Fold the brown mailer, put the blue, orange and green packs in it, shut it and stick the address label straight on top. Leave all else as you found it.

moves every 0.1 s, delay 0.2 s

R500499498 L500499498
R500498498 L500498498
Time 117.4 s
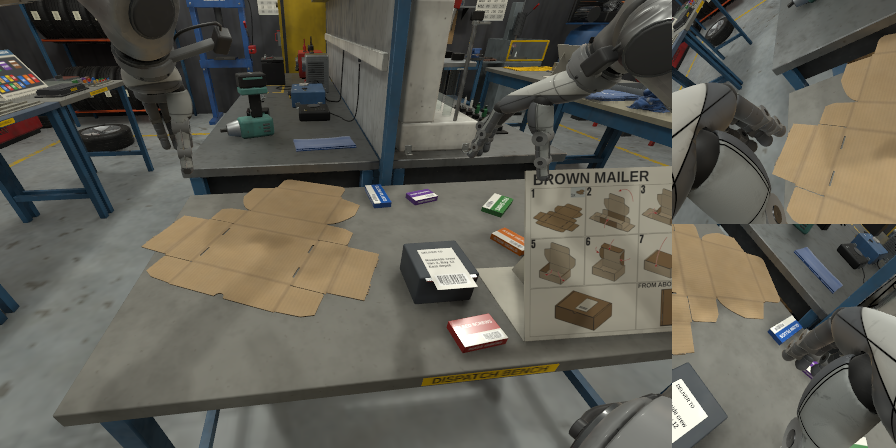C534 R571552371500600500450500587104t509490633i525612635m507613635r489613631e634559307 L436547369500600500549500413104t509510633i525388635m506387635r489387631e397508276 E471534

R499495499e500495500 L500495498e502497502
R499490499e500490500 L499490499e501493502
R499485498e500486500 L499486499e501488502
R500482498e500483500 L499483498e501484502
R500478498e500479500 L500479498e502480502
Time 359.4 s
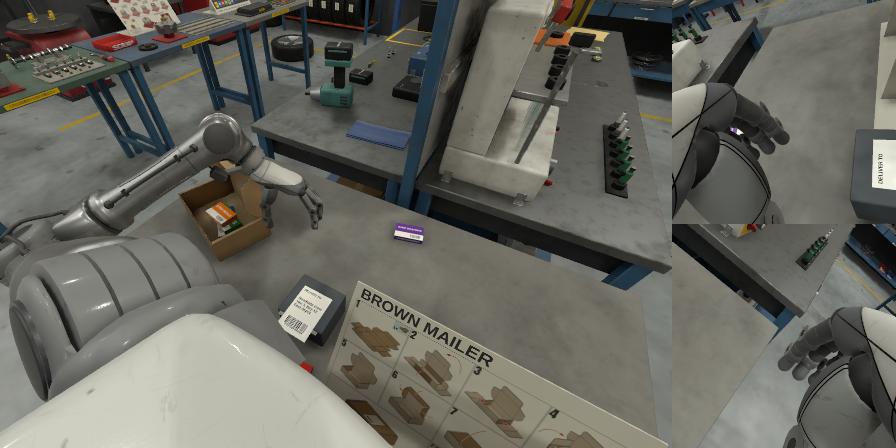C547 R645602255500600500542500591079t511503634i525598635m506599635r489600631e628527147 L476624364504598480400503492085t510499634i525399636m506399635r489398631e385597316 E548547

L553480505505498500500
L553479505506498500500
L553479505506498500500
L554479505506498500500e541493540
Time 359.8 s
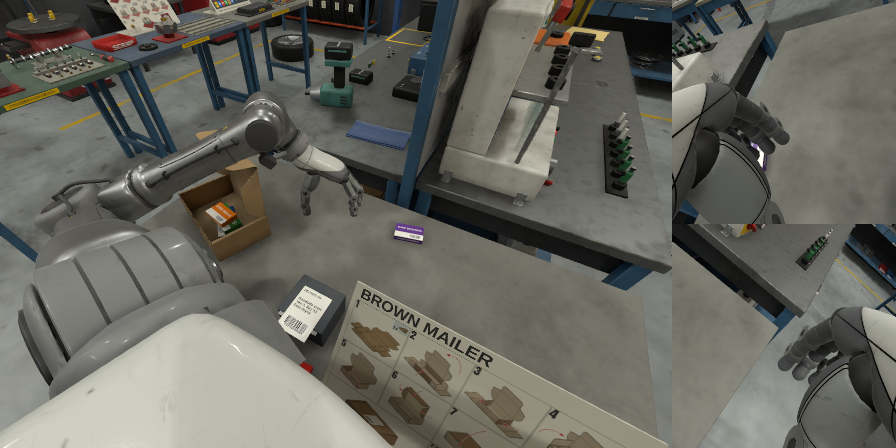C547 R645602255500600500542500591079t511503634i525598635m506599635r489600631e627527146 L501616367502599488401501490085t510499634i525399636m506399635r489398631e398592337 E548547

L554480505505498500500e546496538
L554479505505498500500e551497536
L553479505505498500500e554497533
L553479505506498500500e557498529
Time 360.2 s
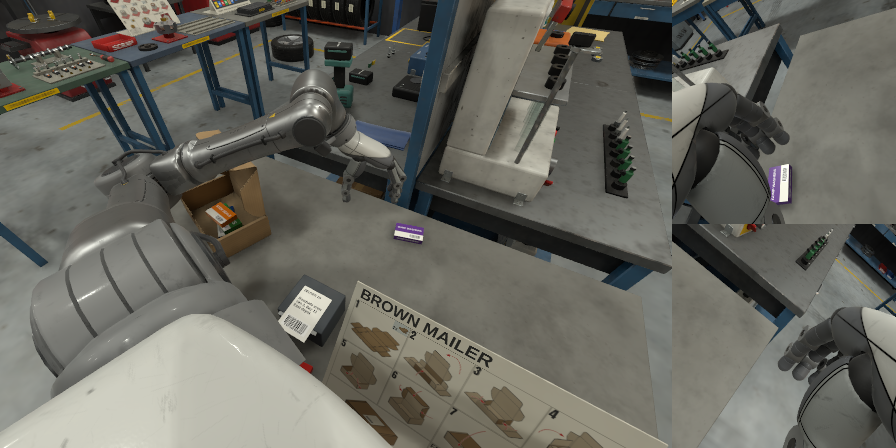C547 R645602255500600500542500591079t511503634i525598635m506599635r489600631e627527146 L519609369500600494401500488085t510499634i525399636m506399635r489398631e411589350 E548547

L542483504
L522490502
L505497500
L498499499501500499500
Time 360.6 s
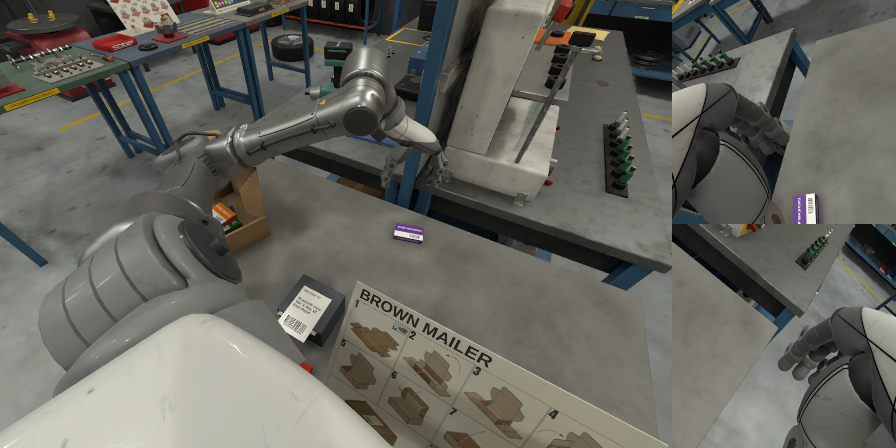C547 R645602255500600500542500591079t511503634i525598635m506599635r489600631e626527146 L538602372499600499401499486085t510499634i525399636m506399635r489398631e432587362 E548547

hold
hold
hold
hold
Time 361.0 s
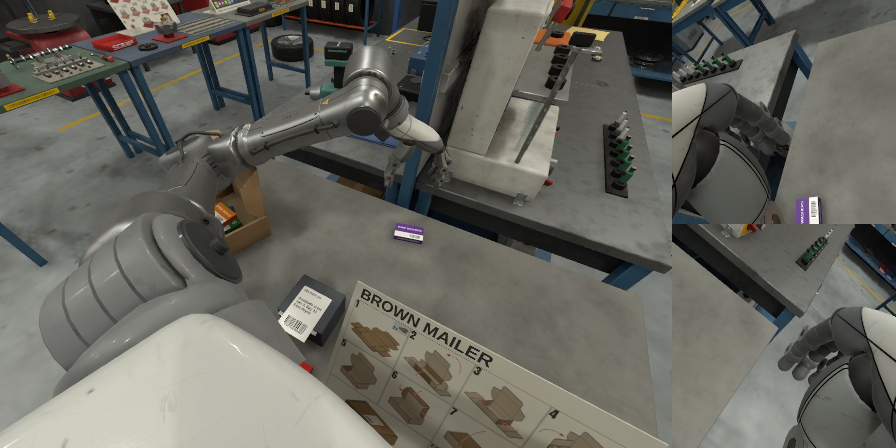C547 R645602255500600500542500591079t511503634i525598635m506599635r489600631e627527146 L538602372500600500401500486085t510499634i525399636m506399635r489398631e434587362 E548547

L499499500
hold
hold
hold
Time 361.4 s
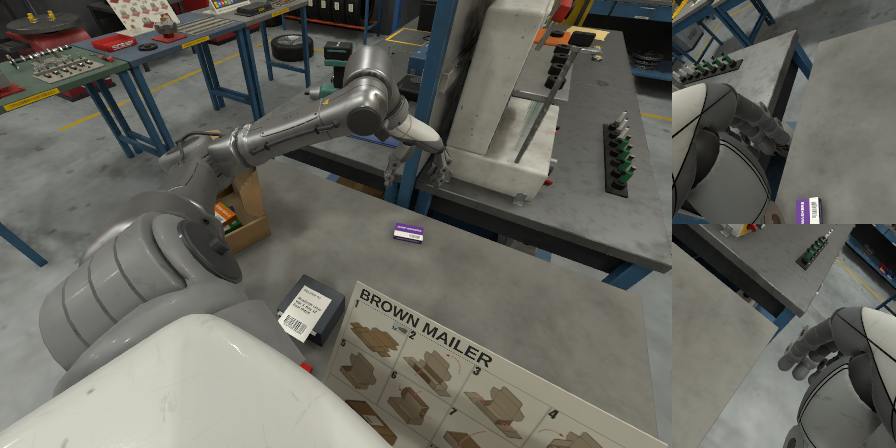C547 R645602255500600500542500591079t511503634i525598635m506599635r489600631e627527146 L538602372500600500401500486085t510499634i525399636m506399635r489398631e433587362 E548547

hold
B499502500
B496506500
B492512500
B489517500
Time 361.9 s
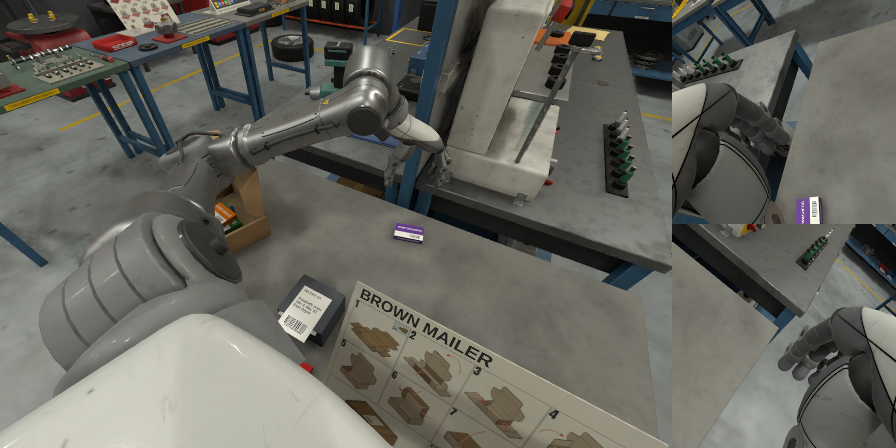C547 R645602255500600500542500591079t511503634i525598635m506599635r489600631e626527146 L538602372500600500401500486085t510499634i525399636m506399635r489398631e432587363 E548547

B486522499
B482527499
B479532499
B477536499
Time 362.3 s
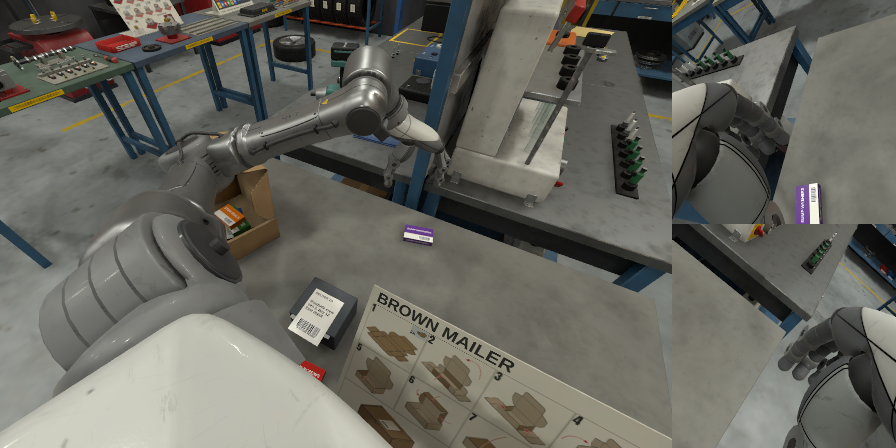C547 R645602255500600500542500591079t511503634i525598635m506599635r489600631e628527146 L538602372500600500401500486085t510499634i525399636m506399635r489398631e434587362 E548547

B474540499
B471544499
B469548499
B467552499
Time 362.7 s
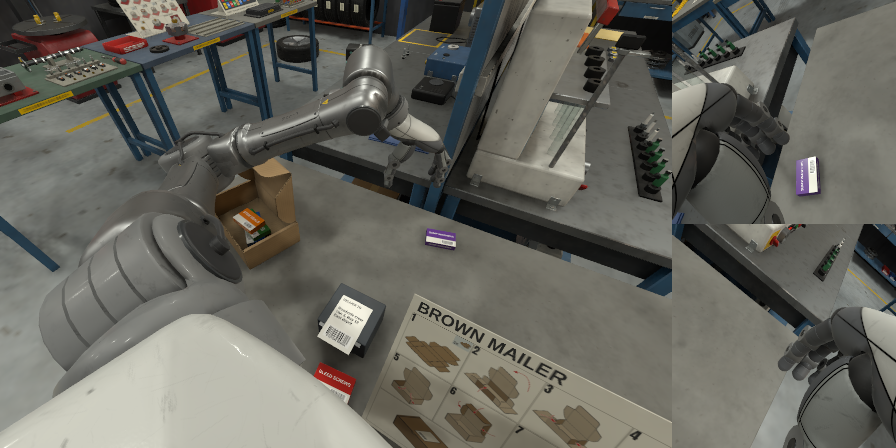C547 R645602255500600500542500591079t511503634i525598635m506599635r489600631e629527145 L538602372500600500401500486085t510499634i525399636m506399635r489398631e435587362 E548547

B465554499
B463557499
B461560499
B460562499
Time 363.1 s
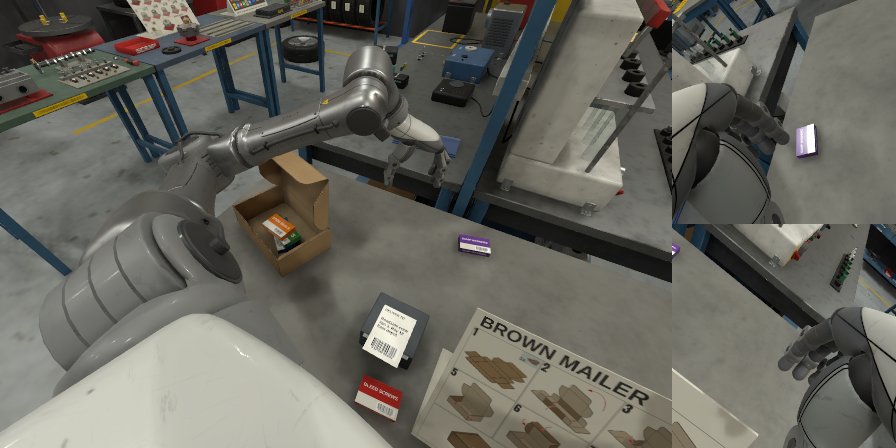C547 R645602255500600500542500591079t511503634i525598635m506599635r489600631e630527145 L538602372500600500401500486085t510499634i525399636m506399635r489398631e436587361 E548547

B459564499
B458565499
L499500500 B457566498
B457566498
